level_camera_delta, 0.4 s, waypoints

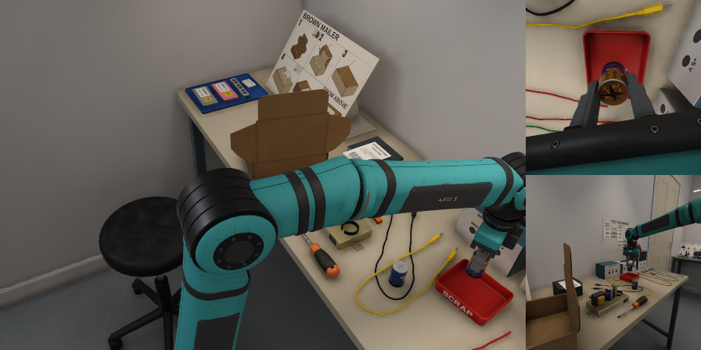R 460 786 641, 0 100 1, 64 -1 77, 34. Base. Camera 1703, 0 65 76, 100 0 0

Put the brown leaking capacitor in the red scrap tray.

R511521492499513500491
